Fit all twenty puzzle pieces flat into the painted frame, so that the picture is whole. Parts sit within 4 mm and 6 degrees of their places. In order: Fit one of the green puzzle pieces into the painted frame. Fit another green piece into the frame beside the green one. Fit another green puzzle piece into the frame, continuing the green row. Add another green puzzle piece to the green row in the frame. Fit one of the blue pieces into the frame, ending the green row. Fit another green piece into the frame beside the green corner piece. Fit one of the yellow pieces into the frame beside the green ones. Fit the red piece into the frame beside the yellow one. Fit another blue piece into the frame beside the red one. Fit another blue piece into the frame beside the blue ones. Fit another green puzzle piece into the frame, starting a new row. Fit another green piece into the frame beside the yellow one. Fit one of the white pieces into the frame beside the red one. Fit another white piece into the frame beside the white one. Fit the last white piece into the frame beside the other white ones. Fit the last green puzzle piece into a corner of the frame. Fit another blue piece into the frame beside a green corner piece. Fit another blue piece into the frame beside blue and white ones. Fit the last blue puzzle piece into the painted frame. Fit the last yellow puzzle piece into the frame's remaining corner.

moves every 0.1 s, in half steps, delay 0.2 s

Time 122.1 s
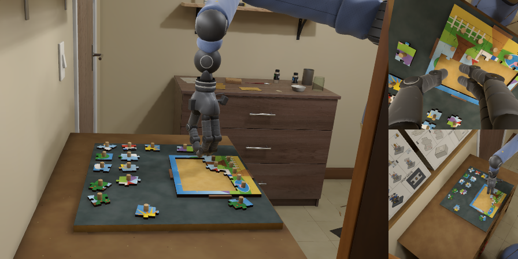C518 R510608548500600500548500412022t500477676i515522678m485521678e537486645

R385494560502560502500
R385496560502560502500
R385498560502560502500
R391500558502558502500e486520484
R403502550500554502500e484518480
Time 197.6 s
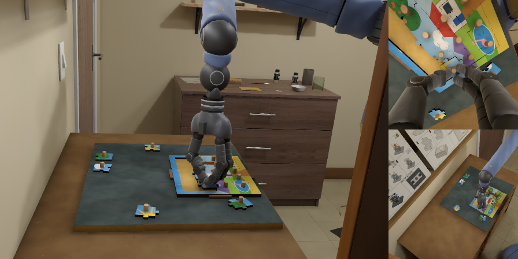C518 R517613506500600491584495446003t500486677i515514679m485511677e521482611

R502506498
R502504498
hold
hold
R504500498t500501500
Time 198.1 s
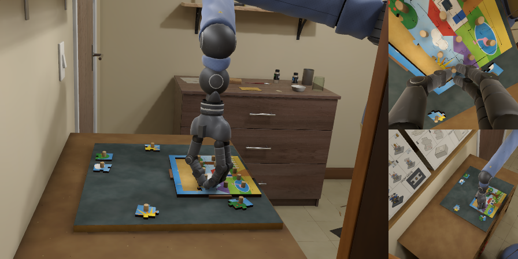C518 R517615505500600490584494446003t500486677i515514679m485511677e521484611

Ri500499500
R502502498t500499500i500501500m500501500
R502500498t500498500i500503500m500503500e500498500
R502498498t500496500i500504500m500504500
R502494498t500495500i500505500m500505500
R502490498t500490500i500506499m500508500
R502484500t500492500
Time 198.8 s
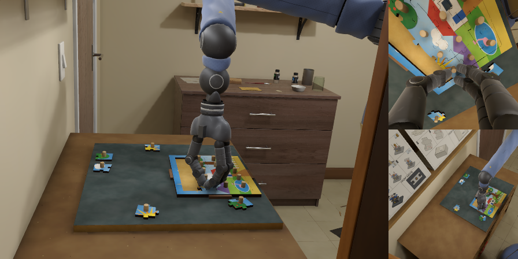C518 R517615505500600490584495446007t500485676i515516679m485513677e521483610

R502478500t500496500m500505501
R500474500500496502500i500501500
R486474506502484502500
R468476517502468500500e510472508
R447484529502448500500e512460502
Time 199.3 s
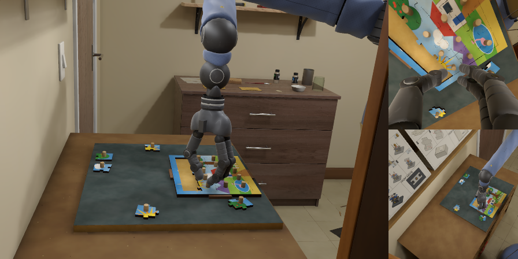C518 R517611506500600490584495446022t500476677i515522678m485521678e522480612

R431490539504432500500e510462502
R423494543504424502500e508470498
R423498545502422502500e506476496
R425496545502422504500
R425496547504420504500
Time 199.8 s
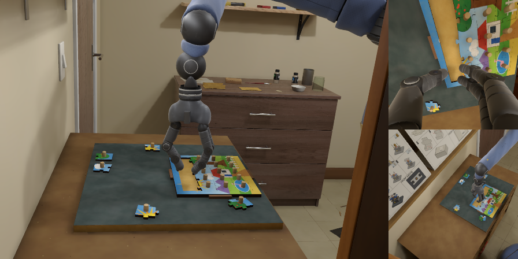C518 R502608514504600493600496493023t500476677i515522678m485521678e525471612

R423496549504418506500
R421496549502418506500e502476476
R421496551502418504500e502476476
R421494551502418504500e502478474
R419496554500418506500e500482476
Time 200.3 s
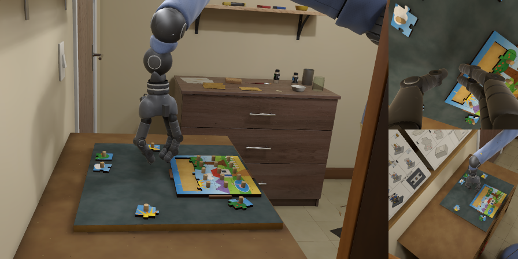C518 R481608527505600499578497562023t500476677i515522678m485521678e526464608

R417496556500416506500e500484476
R417496556500416506500e498490474
R419500556500418504500e495496472
R419500554498420504500e492504474
R433502543498434504500e490518488
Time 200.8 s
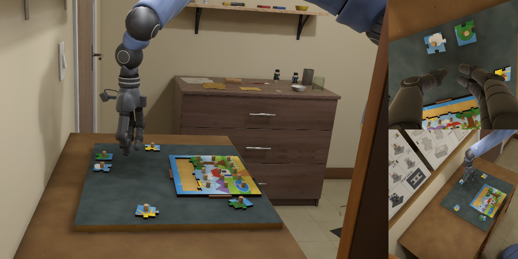C518 R458608542502600501514499599023t500476677i515522678m485521678e526458602

R455506531500454504500e488530500
R478508518500474504500e490530508
R492508506e490530508
Re492528508
R504500496e492526508
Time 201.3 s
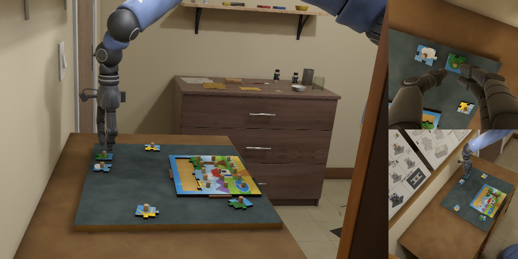C518 R443610553500600500463500593022t500477677i515522678m485521678e525461600

Re494518504
hold
hold
hold
R502496498
hold
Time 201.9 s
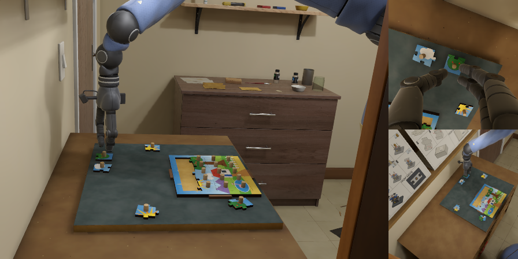C518 R442611553499600500463500593022t500477677i515522678m485521678e524464602

hold
R502504498t500503500i500497500m500496500e492522500
R500510498t500505500i500496500m500495500e490532504
R500518500i500496500m500494500e488538504
R500520500t500505500i500496500m500494500e488540506
R502518500t500505500i500496500m500494500e490536506
R502510500t500505500i500496500m500494500e492532506
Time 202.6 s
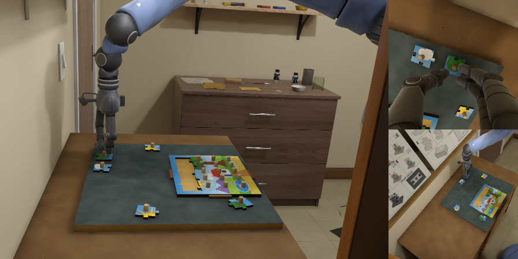C518 R442613553499600500463500593015t500481676i515519678m485517678e523467604

Rt500505500i500495500m500494500e494522502
Rt500505500i500495500m500495500
Rt500501500i500500499m500499500
Rt500500499i500500499m500501499
hold
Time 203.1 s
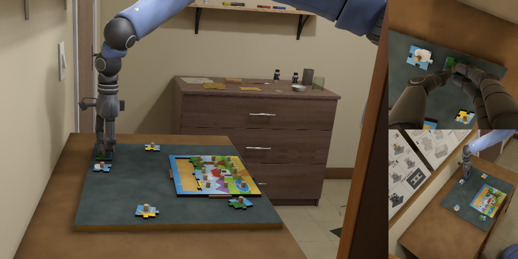C518 R442616553499600500463500593002t500487677i515514678m485508679e522472606

hold
R502490498
R504482498m500499500
R506470498500504500500
R510462498500510500500
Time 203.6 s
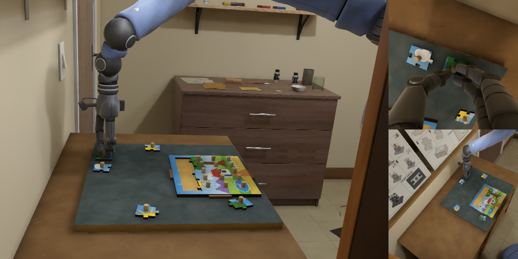C518 R442616553499600500463500593003t500486676i515515678m485509678e523472606

R522460496500530500500
R538466495500554498500
R552478493500574498500
R560488491500584498500
R562496493502588500500
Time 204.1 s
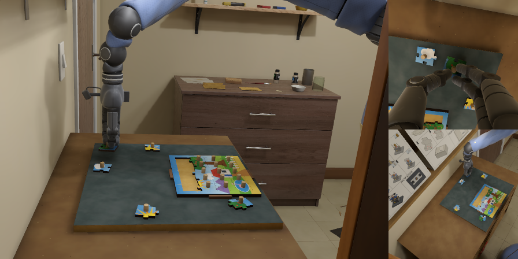C518 R446608552499600500484500599003t500486676i515515678m485508678e525468611

R560498493502590498500e507524536
R560498491500590498500e507524534
R558498491500590498500e509526538
R558498493500590500500e509530538
R558496495500588498500e509528536
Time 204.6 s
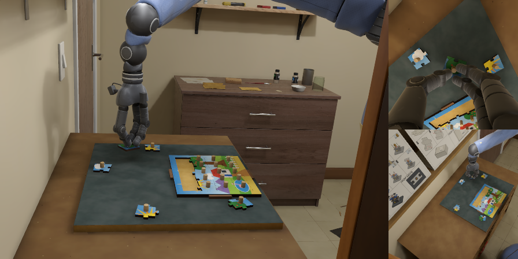C518 R462607551500600501560500580003t500486676i515515678m485508678e528473623

R556496495500588498500e509528534
R556498495500590498500e509528532
R558500497500590498500e511524532
R556496497500588500500
R556498499500588500500
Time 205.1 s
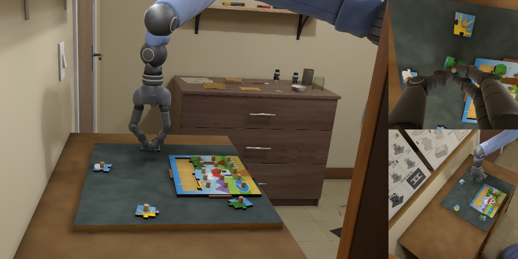C518 R476607550500600501599500511003t500486676i515515678m485508678e531479633

R556498501500590498500
R558502501500590498500e510520526
R558504501500590498500
R550510501500576500500e508508516
R538518501500556500500e506492508
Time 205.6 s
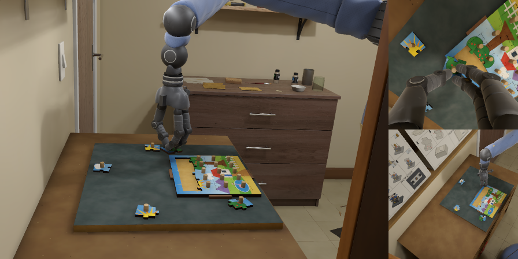C518 R491607550500600500576500435003t500486676i515515678m485508678e534484641

R522518500500534500500e502494502
R510516498500514498500e498508500
R504512498e498512500
hold
R504500500500500500500i500498500
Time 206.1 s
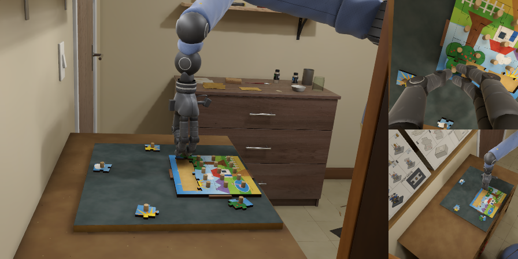C518 R499611551500600500540500408003t500486676i515515678m485508678e535484643

hold
R502498498
hold
hold
hold
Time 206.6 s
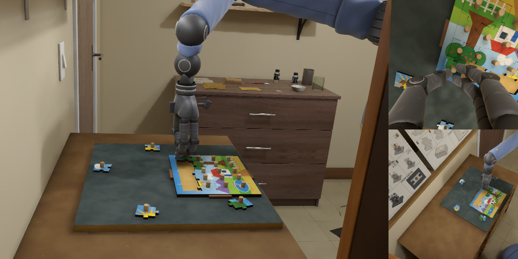C518 R499612551500600500540500408003t500486676i515515678m485508678e535485643

R502498498500498500500
hold
R502498496500498500500
R502498496500496500500
R502500496
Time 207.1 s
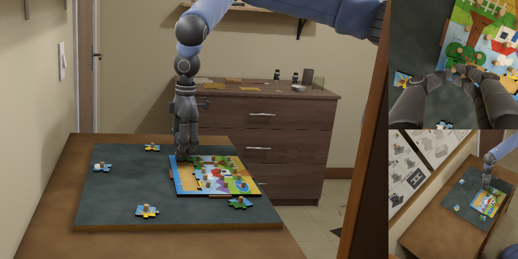C518 R499613551500600500541500409003t500486676i515515678m485508678e535485643

R502500498
R502504498
R502506500
R504508500
R504506498
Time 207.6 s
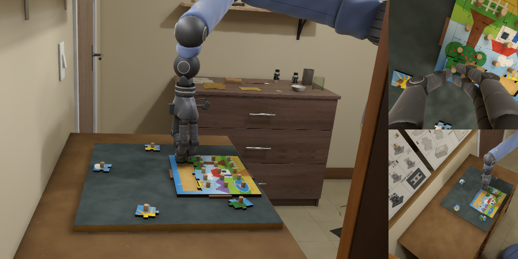C518 R499614550501600500542500409003t500486676i515515678m485508678e535486642

R502504498
R502500498
R502500498
hold
hold
Ri500499500
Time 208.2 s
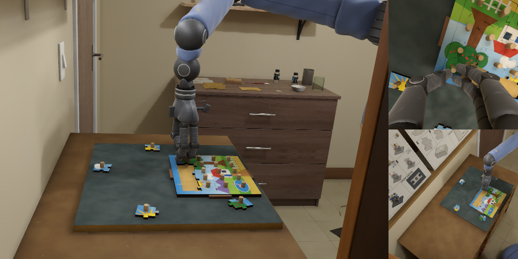C518 R499616550501600500542500409002t500486676i515514678m485508678e534487642

R502500500i500500501
Rt500498500i500502500m500502500
Rt500497500i500503500m500503500
R502498498t500495500i500505500m500505500
R502494498t500491500i500509500m500511500
R502488498t500490500i500509500
R502484498t500495501i500504500m500508501
R502476498i500499500
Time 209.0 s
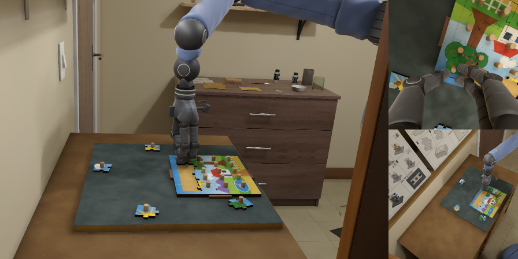C518 R499615550501600500542500409016t500479676i515521678m485516677e535487643

R504470496500498500500t500501500i500498500
R508470488500486500500t500501500m500501500
R514474478502468502500e496476486
R523482462502446502500e487476470
R531490447500426500500e483480464
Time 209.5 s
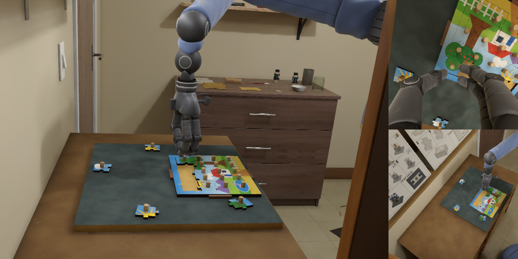C518 R500609549500600500549500413022t500477677i515522678m485521678e535484643

R539496441500412500500
R539496441502406500500
R541498441502404500500e477486448
R543498441500402500500e481484450
R541498443500402500500e483484454
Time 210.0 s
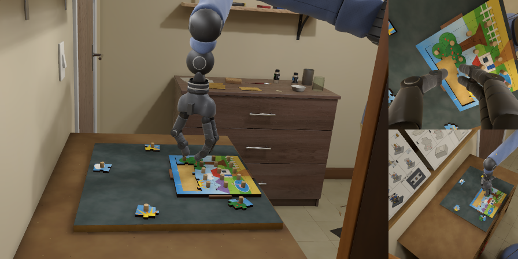C518 R509608536500600501595501469022t500477677i515522678m485522678e531478632

R543498443500404500500e483486452
R541498443500404500500e483488450
R541498445500404500500e485486450
R541498447500402498500e487484450
R541496449500404498500e489486450
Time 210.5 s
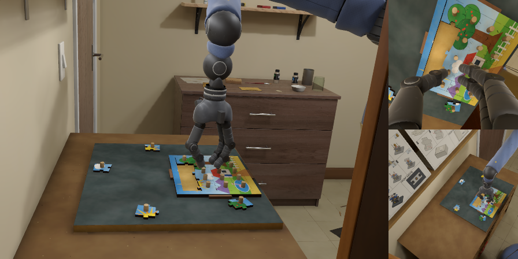C518 R519608521499600501584501555022t500477677i515522678m485522678e526473617

R539498449500404500500e489488448
R537498449500404500500e491484446
R537498449500402500500
R537498449500402500500
R533498449500404500500e493486446
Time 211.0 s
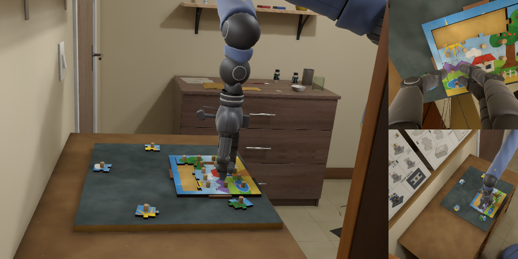C518 R529608508499600501510500600022t500477677i515522678m485522678e523467601

R533498449500404500500e495484442
R531500451500408500500e497488444
R527504455500416498500e497494452
R521506466500436498500
R514508476500458500500
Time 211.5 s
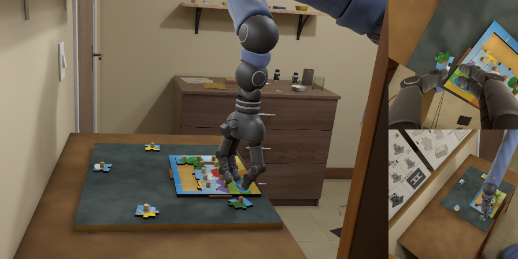C518 R538608495499600500430499571022t500477677i515522678m485522678e521463584

R508508488500478500500
R504506494500492500500
R502504498
hold
hold
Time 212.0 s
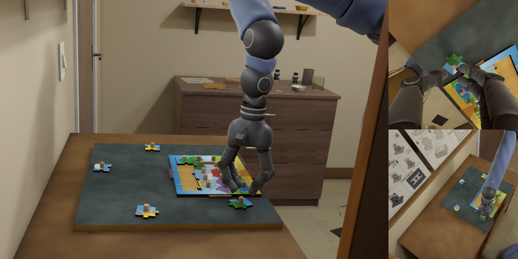C518 R540611491500600500413499549022t500477677i515522678m485522678e521463577

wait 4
R502500500
hold
hold
hold
R502504498t500505500i500495500m500495500
R502510498
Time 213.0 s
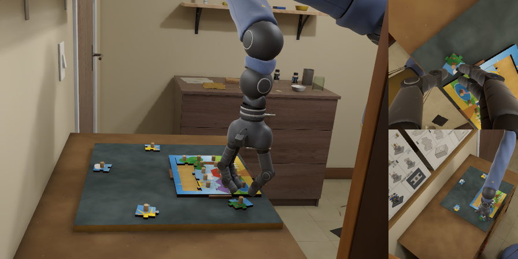C518 R540611491500600500413500549022t500477677i515522678m485522678e521464577

R502518498t500505500i500495500m500495500
R502520498t500505500i500495500m500495500
R504516498t500505500i500495500m500495500
R504508498t500505500i500495500m500495500
R502502498t500505500i500495500m500495500
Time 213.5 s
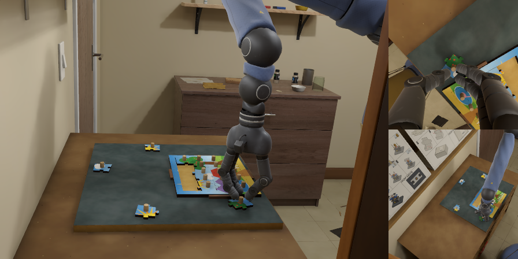C518 R540615491500600500413500549009t500484677i515515678m485515678e520467576

Rt500499500i500500499m500495500
Rt500502499i500498499m500499499
hold
hold
hold
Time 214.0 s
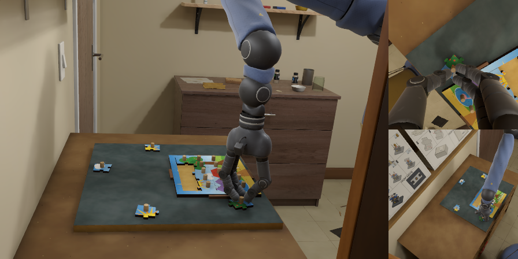C518 R540616491500600500413500549003t500486677i515514678m485509678e519468576

R502492498
R502484500
R502472500500504500500
R500464504500510500500
R492462512500530500500e511476528
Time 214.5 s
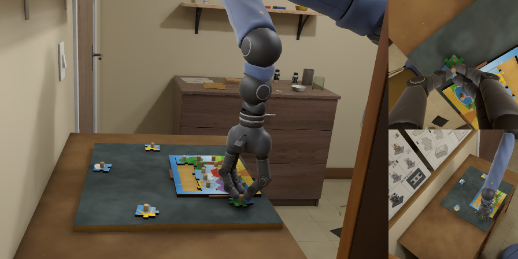C518 R540614491500600500413500550003t500486677i515514678m485510677e520467577

R484466522500552500500
R477478532500576500500
R471490541500594500500
R467496545500602500500e501522566
R467498545500604500500e505518560
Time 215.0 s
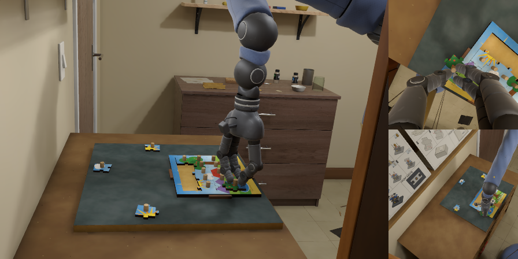C518 R535607497500600500444500583003t500486677i515514678m485510677e522463586

R465498545500604500500e505524564
R465498545500604500500e507524562
R461496545500606500500e509522560
R461498545502606500500e507528558
R459498547502604500500e509526558
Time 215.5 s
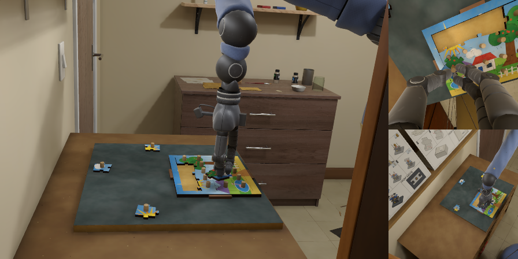C518 R525607509500600499536501593003t500486677i515514678m485510677e523468602

R459498547500604500500e511526556
R459496549500604500500e513526556
R457496551500606500500e515524556
R459500553500606500500e517522554
R459500551502604500500
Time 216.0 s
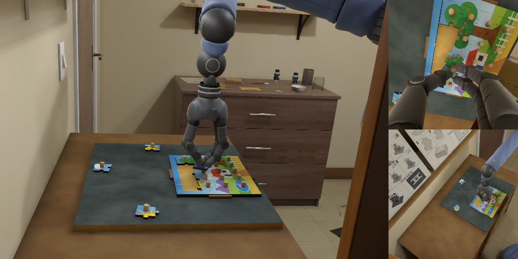C518 R514606523500600500597500523003t500486677i515514678m485510677e526474618

R461502551502598500500
R463506547502590502500
R473512537500570502500e511526534
R484518524500548500500e506520522
R492518510500524500500
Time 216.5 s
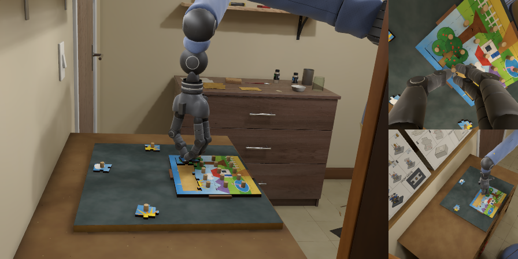C518 R503608536500600500579500439003t500486677i515514678m485510677e530481631

R498516500
R502508498502500502500
R504504498
hold
hold
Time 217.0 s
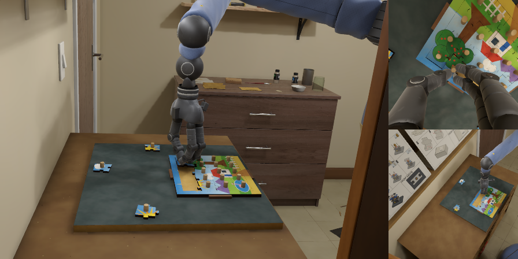C518 R501612539500600500568500427003t500486677i515514678m485510677e530484633

R502496498
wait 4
R504498498500498500500
hold
R504500498500498500500
hold
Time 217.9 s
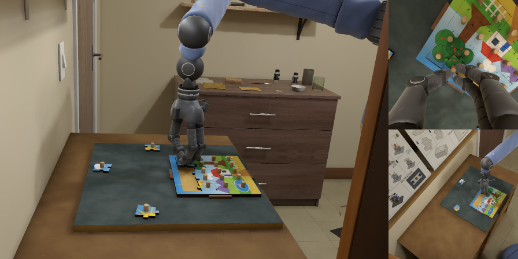C518 R501613539500600500569500428003t500486677i515514678m485510677e530484633

R502500498
R502502496
R502506498
R502508498
R500506498
